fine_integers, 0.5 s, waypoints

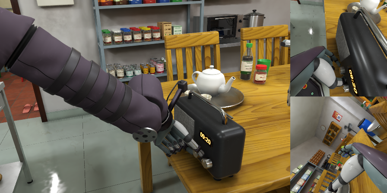R 633 -315 349, 77 63 9, 63 -78 0, 114, tips 15 -24 137, 21 109 141, 4 109 141, -13 110 136, -28 111 118. L 534 -93 59, 21 -67 -71, -56 -68 48, 22, tips 15 -15 139, 15 -68 140, 7 -36 75, -9 -33 66, -23 -33 58. Camera 38 -234 438, 80 47 -38, 48 -87 -5
63340,-31459,34942,-17315,-6157,-19002,11420,1511,-2437,13742,2105,10921,14064,394,10946,14055,-1255,10998,13595,-2808,11107,11815,53444,-9318,5912,23437,-6289,5424,2177,1485,-1539,13940,1508,-6819,14007,666,-3612,7511,-903,-3254,6639,-2261,-3297,5815

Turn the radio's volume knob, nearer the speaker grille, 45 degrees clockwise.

63339,-31468,34943,-17311,-6168,-19014,11420,1511,-2436,13742,2106,10920,14064,394,10946,14055,-1256,10998,13595,-2808,11107,11815,51740,-6171,7420,23421,-6378,5372,2143,1492,-1449,13943,1505,-6882,14008,665,-3500,7939,-904,-3208,6989,-2242,-3162,6249
